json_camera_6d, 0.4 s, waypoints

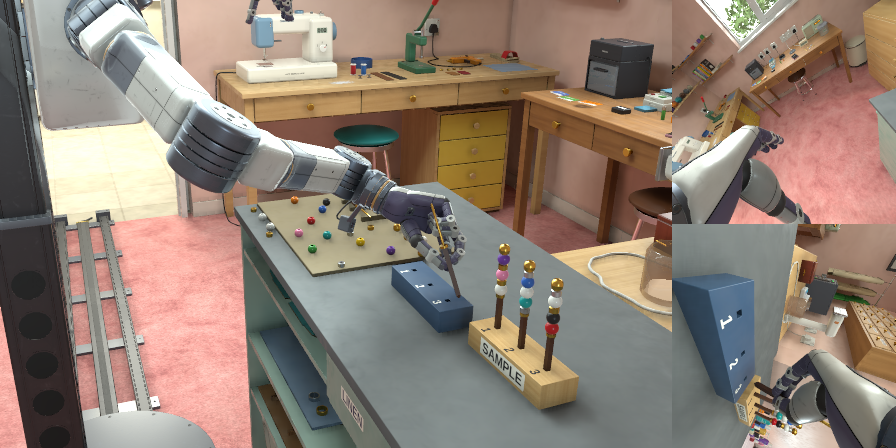R 172 58 1160, 34 74 -59, 92 -11 38, 0, tips 16 39 124, 24 50 125, 7 55 125, -10 42 59, -22 40 55. L -164 -511 1834, 0 93 37, -79 22 -57, 96, tips 15 12 123, 21 -106 124, 4 -106 125, -13 -107 122, -28 -104 102. Base. Camera 591, 0 -93 -37
{"right": {"position": [0.172, 0.058, 1.160], "rotation": [-0.217, 0.668, 0.712, 0.916, -0.112, 0.384], "gripper": 0.000, "thumb": [0.016, 0.039, 0.124], "index": [0.024, 0.050, 0.125], "middle": [0.007, 0.055, 0.125], "ring": [-0.010, 0.042, 0.059], "little": [-0.022, 0.040, 0.055]}, "left": {"position": [-0.164, -0.511, 1.834], "rotation": [0.610, 0.294, -0.736, -0.792, 0.224, -0.568], "gripper": 0.096, "thumb": [0.015, 0.012, 0.123], "index": [0.021, -0.106, 0.124], "middle": [0.004, -0.106, 0.125], "ring": [-0.013, -0.107, 0.122], "little": [-0.028, -0.104, 0.102]}, "base": [0.000, 0.000, 0.000]}

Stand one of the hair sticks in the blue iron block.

{"right": {"position": [0.172, 0.057, 1.162], "rotation": [-0.469, 0.573, 0.672, 0.800, -0.047, 0.598], "gripper": 0.000, "thumb": [0.016, 0.043, 0.123], "index": [0.023, 0.049, 0.125], "middle": [0.006, 0.053, 0.124], "ring": [-0.010, 0.041, 0.060], "little": [-0.021, 0.040, 0.055]}, "left": {"position": [-0.165, -0.510, 1.834], "rotation": [0.608, 0.294, -0.738, -0.794, 0.225, -0.564], "gripper": 0.096, "thumb": [0.015, 0.012, 0.123], "index": [0.021, -0.106, 0.124], "middle": [0.004, -0.106, 0.125], "ring": [-0.013, -0.107, 0.122], "little": [-0.028, -0.104, 0.102]}, "base": [0.000, 0.000, 0.000]}
